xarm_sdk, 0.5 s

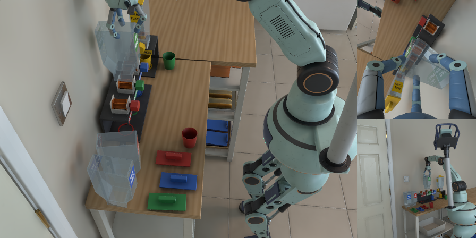R 581 -65 1217, 0 1 -100, 100 0 0, 57, tips 0 -34 146, 34 20 146, -32 18 146. Base. Camera 317 843 1878, 7 -64 -76, -99 -10 -1
arm.set_servo_cartesian([580.9, -64.5, 1216.5, 179.8, -0.6, 90.0])
arm.set_gripper_position(341)
arm.move_thumb(0.0, -33.6, 145.9)
arm.move_index(33.7, 19.6, 146.3)
arm.move_middle(-32.1, 18.2, 146.3)
base.move(0.0, 0.0, 0.0)

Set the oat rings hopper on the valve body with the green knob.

arm.set_servo_cartesian([580.6, -65.2, 1209.2, 179.1, -0.4, 90.3])
arm.set_gripper_position(248)
arm.move_thumb(0.0, -26.0, 143.9)
arm.move_index(17.8, 14.5, 142.3)
arm.move_middle(-17.1, 14.1, 142.3)
base.move(-0.1, 0.1, 0.0)
